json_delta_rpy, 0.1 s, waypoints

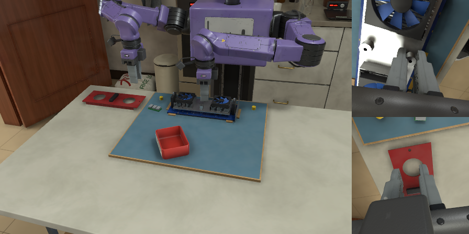R 436 -298 117, 0 -1 -100, 100 0 0, 27. L 408 -38 50, 0 0 -100, -99 -13 0, 15. Base. Camera 1385 178 610, -79 -27 -54, -29 95 -5

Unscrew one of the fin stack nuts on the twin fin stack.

{"right": {"position": {"x": 0.4, "y": 0.3, "z": 0.5}, "rotation": {"roll": 0.2, "pitch": 0.0, "yaw": -0.8}}, "left": {"position": {"x": 0.5, "y": 0.2, "z": -0.5}, "rotation": {"roll": 0.0, "pitch": 0.1, "yaw": 48.6}, "grip": 0.00}, "base": {"forward": 0.7, "left": 0.0, "turn_left": 0.0}}
